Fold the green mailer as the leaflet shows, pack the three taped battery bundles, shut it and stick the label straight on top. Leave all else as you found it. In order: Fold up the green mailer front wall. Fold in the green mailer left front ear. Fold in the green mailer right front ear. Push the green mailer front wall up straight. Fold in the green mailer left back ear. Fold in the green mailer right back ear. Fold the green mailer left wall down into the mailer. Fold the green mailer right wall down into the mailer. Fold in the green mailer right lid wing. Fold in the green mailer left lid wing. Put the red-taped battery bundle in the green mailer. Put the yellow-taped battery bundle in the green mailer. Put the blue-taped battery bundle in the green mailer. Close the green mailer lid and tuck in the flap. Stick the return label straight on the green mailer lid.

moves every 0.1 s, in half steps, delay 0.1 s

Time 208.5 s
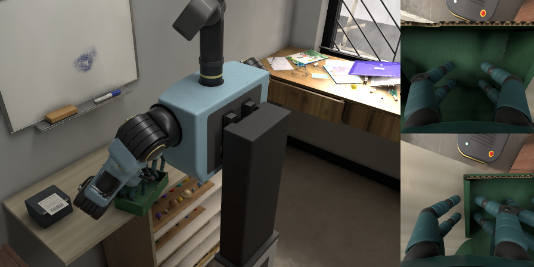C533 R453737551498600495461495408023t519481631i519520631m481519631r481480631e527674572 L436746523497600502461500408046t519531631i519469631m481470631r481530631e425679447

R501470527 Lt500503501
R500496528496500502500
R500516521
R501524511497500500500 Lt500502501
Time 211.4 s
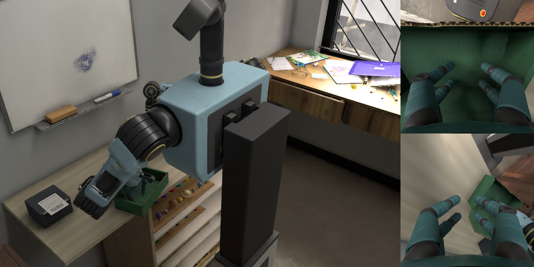C533 R452717571501596471522472407023t519481631i519520631m481520631r481480631e528663583 L436746523497600502461500408046t519531631i519469631m481470631r481530631e425679447

R483492514501452506500
R483490514501452506500
R481490513499452504500
R481490513499454504500 Li500496501
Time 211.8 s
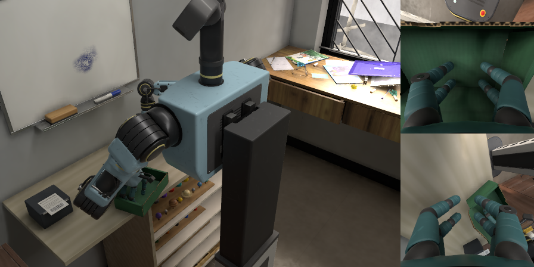C533 R449716573506596472548472417023t519481631i519520631m481520631r481480631e522660583 L436746523496600501461500408046t519531631i519469631m481470631r481530631e425679447

R481490513499454504500
R483492514501454506500
R481490513501452506500
R481490513501452506500 Li500497501
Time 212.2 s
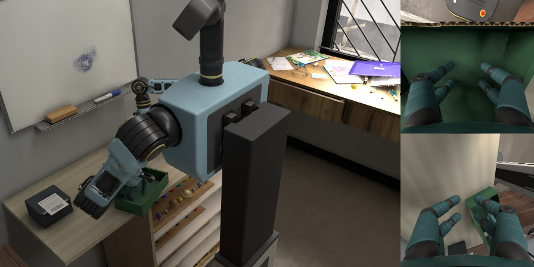C533 R446714576511596473569473432023t519481631i519520631m481520631r481480631e516658583 L436746523496600501461500408046t519531631i519469631m481470631r481530631e425679447

R481492513499452504500
R470496517499454504500
R455502520499458504500
R436512517499468504500
